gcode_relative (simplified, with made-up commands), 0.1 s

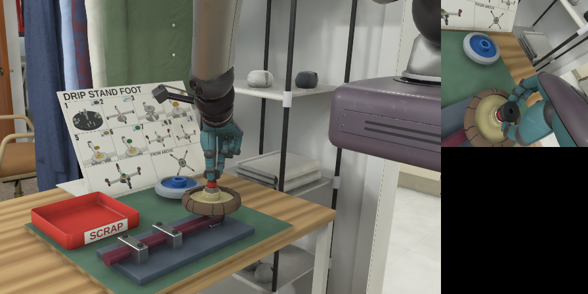R 472 58 149, -1 0 -100, 59 -81 -1, 33, tips 15 21 124, 23 70 125, 6 69 125, -10 43 56, -22 42 51. Camera -183 664 447, 70 -66 -26, -68 -73 3

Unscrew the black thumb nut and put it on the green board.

G91 G1 X0.1 Y0.3 Z0.3 A0.0 B-0.2 C-11.5 S44.8
M100 (index) -0.2 1.3 0.0
M100 (middle) 0.0 2.0 -0.1
M100 (ring) 0.1 -0.6 1.7
M100 (little) -0.2 -0.7 1.8
